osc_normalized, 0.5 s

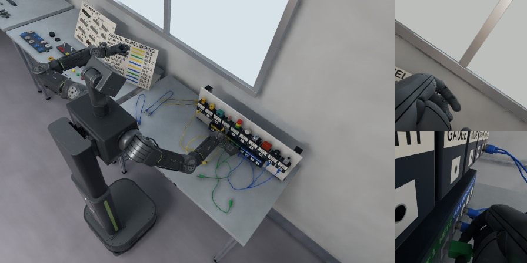R 654 -413 52, 55 -5 -83, -3 -100 4, 3, tips 10 28 90, 15 49 95, 5 37 54, -9 36 48, -18 35 43. L 506 399 389, 55 -79 -26, -82 -57 0, 14, tips 14 -21 90, 14 -58 91, 5 -37 62, -9 -33 56, -18 -33 50. Base. Camera -281 -699 1390, 51 33 -79, 66 -74 13

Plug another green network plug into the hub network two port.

[-0.002, 0.002, 0.002, 0.000, 0.000, 0.000, 0.67, 0.006, -0.104, 0.037, -0.028, 0.132, 0.046, 0.000, -0.007, 0.043, 0.000, -0.003, 0.032, 0.000, -0.007, 0.020, -0.002, 0.002, 0.000, 0.000, 0.000, 0.000, 0.65, 0.000, 0.000, 0.000, 0.000, 0.000, 0.000, 0.000, 0.000, 0.000, 0.000, 0.000, 0.000, 0.000, 0.000, 0.000, -0.001, 0.000, -0.001]
